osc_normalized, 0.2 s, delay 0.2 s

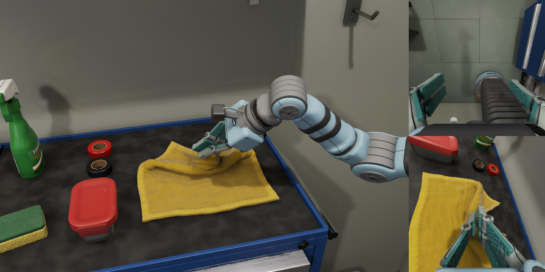R 521 -547 1037, 56 -44 -70, -16 -89 43, 2. L 552 212 951, 0 0 -100, 0 -100 0, 120. Camera 651 81 1496, -17 -82 -55, -98 21 -2

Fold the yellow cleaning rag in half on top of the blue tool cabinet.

[-0.001, 0.149, -0.013, -0.052, -0.011, -0.012, 0.91, 0.000, 0.000, 0.000, 0.000, 0.000, 0.000, -1.00]
